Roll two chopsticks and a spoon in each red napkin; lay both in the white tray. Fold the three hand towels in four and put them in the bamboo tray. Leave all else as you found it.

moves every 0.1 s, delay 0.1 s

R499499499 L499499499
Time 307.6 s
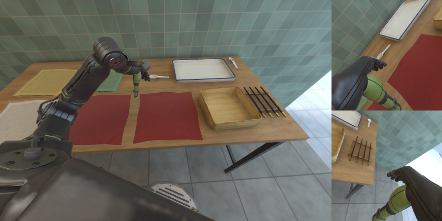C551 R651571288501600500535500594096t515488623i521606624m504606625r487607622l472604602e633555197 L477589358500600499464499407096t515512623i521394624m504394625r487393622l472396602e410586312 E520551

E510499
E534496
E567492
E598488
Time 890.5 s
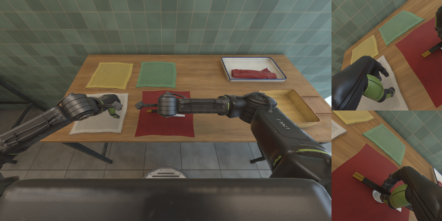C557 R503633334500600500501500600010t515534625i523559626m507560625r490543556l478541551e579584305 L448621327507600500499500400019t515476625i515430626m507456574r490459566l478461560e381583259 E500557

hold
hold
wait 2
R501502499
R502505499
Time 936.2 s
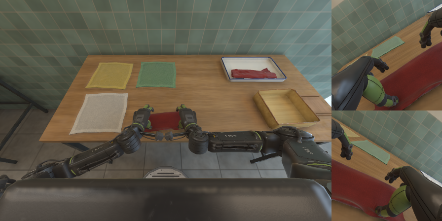C557 R522639325484592537501463593072t515503625i523590625m506590626r490540566l479539560e605597279 L484638327516592537500537407072t515497624i523410626m507410625r490460566l479460559e405613255 E500557

R500499493 L500499494
R500499493 L500499493501500500500
R500499494501500500500e499500501 L500499493
R500499494 L500499494
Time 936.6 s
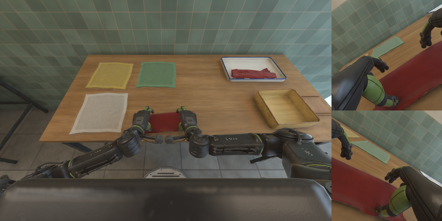C557 R522639322484591538501462592072t515504625i523590625m506590626r490540566l479539560e605598278 L484638325516591538500538408072t515497624i523410626m507410625r490460566l479460559e405614253 E500557

R500499494 L500499494
R500500493 L500499493
R500499493 L500499493e497497498
R500499493 L500499494501500500500t499500500e497497499
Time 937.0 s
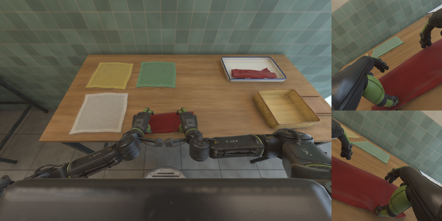C557 R522639320484591538501461592072t515504625i523590625m506590626r490540566l479539560e605598278 L484638322517591538500539408073t515497624i523410626m507410625r490460566l479460559e405614252 E500557

R500499494 L500499494t500499500e498499498
Le499501498
R500499498 L500499498
hold
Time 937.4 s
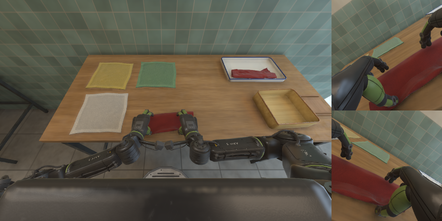C557 R522639318484591538501461592072t515504625i523590625m506590626r490540566l479539560e605599277 L484638320516591539500539408072t515496624i523410626m507410625r490460566l479460559e404613251 E500557

hold
hold
R500493499499500500500 L500493499499500500500
R500487499498500499500 L500487500497500501500
R500486500497499499500 L500485501496499501500
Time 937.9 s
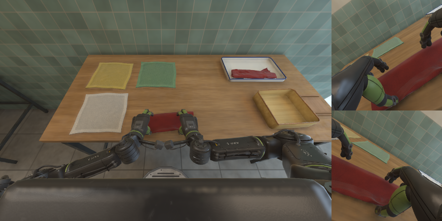C557 R522637318484591537501462593072t515504625i523590625m506590626r490540566l479539560e605599278 L484636320516591537499538408072t515496624i523410626m507410625r490460566l479460559e404613252 E500557

R500488501496498500500 L500488501496498500500
R501492503495498500500 L500492502495498500500
R501496504494498499500 L500495503493498500500
R500497506493498499500 L500496504492498500500
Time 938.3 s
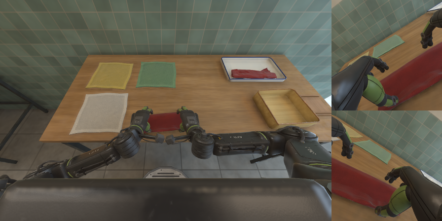C557 R522633318484594531498469595072t515504625i523590625m506590626r490540566l479539560e606596280 L484632320515594531502531405072t515496624i523410626m507410625r490460566l479460559e406614255 E500557

R500497509492498499500 L500497506492498500500
R500497512491497499500e502485512 L501497508491498499500
R500498514490497500500e502483512 L500497509491497499500
R500498516490497500500 L500498510490496499500
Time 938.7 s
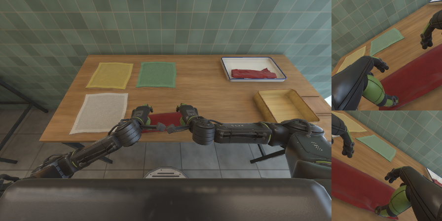C557 R522633323484597516494483598072t515504625i523590625m506590626r490540566l479539560e607589285 L485631323515597517505516401072t515496624i523410626m507410625r490460566l479460559e411614263 E500557

R500498516490497499500 L500499511490497499500
R500498515490497499500 L500499511490497499500
R500499514491497499500 L499499509491497500500
R500499508495498500500 L500499505
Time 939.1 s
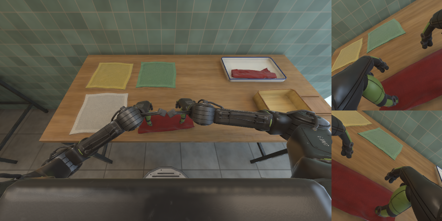C557 R522633330485599500489498599072t515504625i523590625m506590626r490540566l479539560e607584289 L485631327515599502510501401072t515496624i523410626m507410625r490460566l479460559e416614269 E500557

R500498502
L500499498500500500500
hold
R500500499t500505500i500494500m500495500 Lt500495500i500504500m500505500
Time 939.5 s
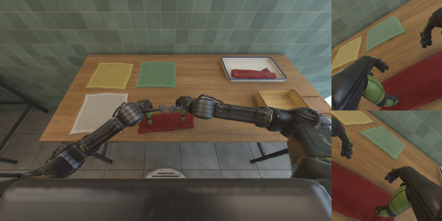C557 R522632331484599499489499599072t515504625i523590625m506590626r490540566l479539560e607584289 L485631328515599501510500401072t515496624i523410626m507410625r490460566l479460559e416614270 E500557

R500502499 L499502500
R500504499499501500500i500494500m500495500 L499504500t500495500i500504500m500505500
R499505499t500504500i500496500m500495500 L499505500t500496500i500504500m500504500
R499505499t499500500i500499500m500499500 L500506500t500499500i501500500m500501500
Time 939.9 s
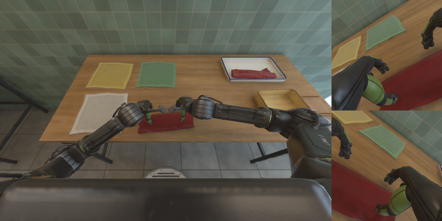C557 R522634330484599498490500599060t515509625i523583625m506584626r490540566l479539560e607584289 L484633328515599501510499401061t515491624i523415626m507416625r490460566l479460559e416614269 E500557

R500505499500501500500t500505500i500497500m500497499l500500499 L500506500t500494500i500502500m500503500r500500499
R500505500t500502500i500499500m500499500l501500500 L500505500t500499500i500502500m500501500r500500499
R500505499t500506500i500497500m500496500l500500499 L500505500501501499500t500495500i500503500m500503500
R500505499t499500500i500501500m501500500l500500501 L499505500t500501500m500500501r500500501
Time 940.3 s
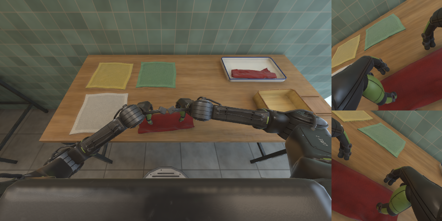C557 R522636331484599498490500600055t515512625i523581625m506582625r490540566l479539559e606585288 L485635328516599501510500401056t515488624i523417626m507418625r490460566l479460559e416615268 E500557

Rt500499500i500501500m500501500 L499502499500500500500
Lm500499500
hold
Rl500500499 Lt500501500
L500499499
R499501499 L500501499
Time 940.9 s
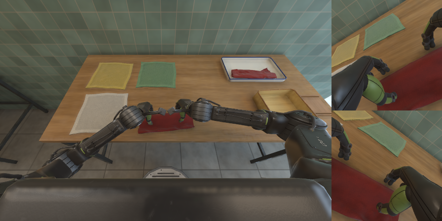C557 R522638331484599498490500600055t515512625i523582625m506582625r490540566l478539560e606586288 L485636329516599501510500400056t515488624i524418626m507417625r490460566l479460559e415615267 E500557

R499503499 L500503499
R500504499 L500504499
R500504499 L499504499
R500504499 L499504500
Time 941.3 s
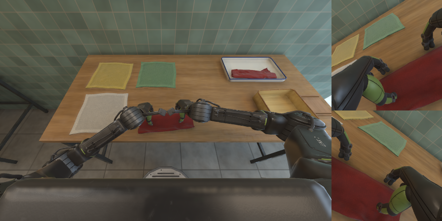C557 R522639331484599498490500600055t515512625i523582625m506582625r490540566l478539559e606587288 L485638329516599501510500400056t515489624i524418626m507417625r490460566l479460559e415615266 E500557

R500503499 L500504500
R500503499e499499502 L500504499
R500504500500501499500 L500504499
R500504500 L500504499500501501500e498498501
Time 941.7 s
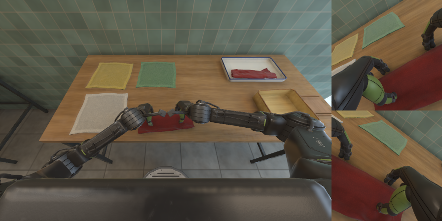C557 R522641331484599498491500600055t515512625i523582625m506582625r490540566l478539559e606587288 L485640329516599501510500400056t515489624i524418626m507417625r490460566l479460559e415615265 E500557

R499503499501500500500 L500504499e498498501
R499502499 Le499499500
hold
hold
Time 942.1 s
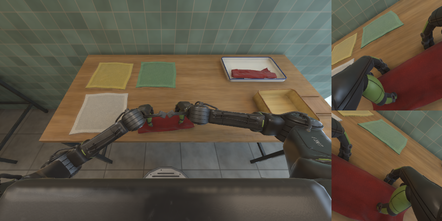C557 R522643331485599499491500600055t515512625i523582625m506582625r490540566l478539559e605588288 L485642329515599501509500400056t515489624i524418626m507417625r490460566l479460559e414615266 E500557

hold
L500500499
R500500499
L500501499
R500501499
hold
R499501499 L500500499
hold
R500501499
L500501499
